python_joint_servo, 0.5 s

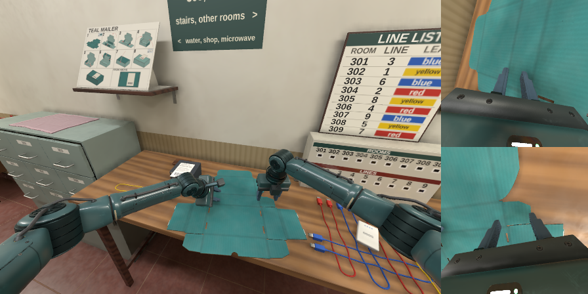R joints 69 30 -70 71 64 -81 37, 604 -191 860, 21 4 -98, 1 -100 -3, 60. L joints 69 22 -86 74 60 -39 -44, 629 12 847, 52 -45 -72, -79 7 -61, 26. Torso joints 378. Base. Head 0 27. Camera 120 0 1336, 89 0 -45, 0 -100 0
right.servo_j([1.198, 0.523, -1.225, 1.244, 1.115, -1.415, 0.654])
right.gripper.move(0.060)
left.servo_j([1.204, 0.388, -1.493, 1.288, 1.047, -0.677, -0.773])
left.gripper.move(0.026)
torso.move(0.378)
base.move(0.000, 0.000, 0.000)
head.move(-0.002, 0.471)

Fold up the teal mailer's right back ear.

right.servo_j([1.163, 0.508, -1.239, 1.191, 1.122, -1.345, 0.742])
left.servo_j([1.197, 0.378, -1.498, 1.269, 1.051, -0.672, -0.781])
